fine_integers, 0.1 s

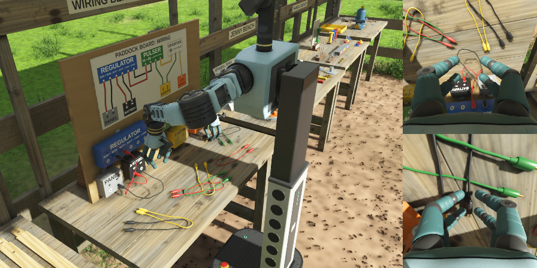R 412 -189 24, 0 1 -100, -93 36 0, 16, tips 19 -17 131, 19 16 131, -19 16 130, -19 -16 131. L 296 402 236, 7 -1 -100, 17 99 0, 35, tips 19 26 131, 19 -26 131, -19 -26 131, -19 26 131. Base. Camera -492 1227 992, 50 -72 -49, -83 -56 -2
41176,-18923,2408,-17788,25852,116,1647,1858,-1659,13073,1857,1608,13060,-1857,1576,13042,-1857,-1551,13055,29618,40169,23589,2617,30643,-27,3539,1852,2578,13123,1857,-2581,13112,-1857,-2613,13096,-1857,2606,13099,0,0,0

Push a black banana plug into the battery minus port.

41169,-18909,1492,-17770,25834,94,387,1858,-999,12854,1857,591,12737,-1857,656,12719,-1857,-582,12731,29583,40194,23595,2616,30644,-30,3559,1852,2550,13120,1857,-2584,13097,-1857,-2577,13079,-1857,2573,13082,7,1,-3
